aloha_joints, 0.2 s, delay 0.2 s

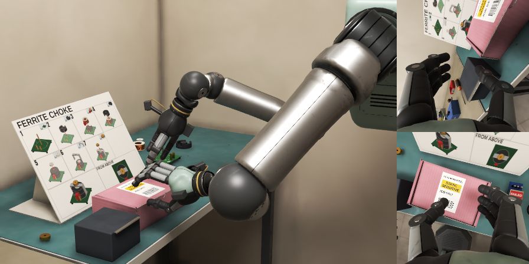R joints 31 -1 -12 86 -58 -84 148, 675 -65 994, 48 10 -87, 23 -97 1, 58, tips 0 -38 145, 23 37 147, 0 37 147, -23 38 146. L joints 38 39 -97 108 65 -45 46, 589 131 975, 96 -7 -28, -29 -16 -94, 49, tips 0 34 145, 23 -33 146, 0 -33 147, -23 -33 147. Torso joints 853. Base. Camera -77 1341 1530, 39 -88 -28, -92 -40 0
[0.661, 0.687, -1.691, 1.879, 1.140, -0.779, 0.804, 0.38, 0.000, 0.034, 0.145, 0.023, -0.033, 0.146, 0.000, -0.033, 0.147, -0.023, -0.033, 0.147, 0.545, -0.021, -0.207, 1.499, -1.011, -1.467, 2.585, 0.46, 0.000, -0.038, 0.145, 0.023, 0.037, 0.147, 0.000, 0.037, 0.147, -0.023, 0.038, 0.146, 0.853, 0.000, 0.000, 0.000]

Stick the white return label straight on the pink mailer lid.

[0.727, 0.877, -1.600, 2.038, 0.891, -0.892, 1.096, 0.47, 0.000, 0.040, 0.145, 0.023, -0.037, 0.146, 0.000, -0.037, 0.147, -0.023, -0.038, 0.147, 0.243, 0.046, -0.068, 1.933, -1.039, -1.429, 2.536, 0.47, 0.000, -0.039, 0.145, 0.023, 0.038, 0.147, 0.000, 0.038, 0.147, -0.023, 0.038, 0.147, 0.853, 0.000, 0.000, 0.000]
